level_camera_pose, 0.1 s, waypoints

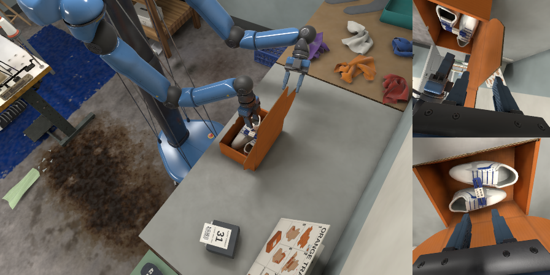R 50 1015 664, 14 99 -10, 58 0 81, 40. L 219 934 761, -34 57 -75, 91 0 -41, 46. Base. Camera 2030, -13 85 50, 99 15 0
R513754416514599490558500581040 L555734440466557425591500459046 B500500500

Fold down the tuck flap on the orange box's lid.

R515741414524596482559501581040 L553739436466557425591500459046 B500499500
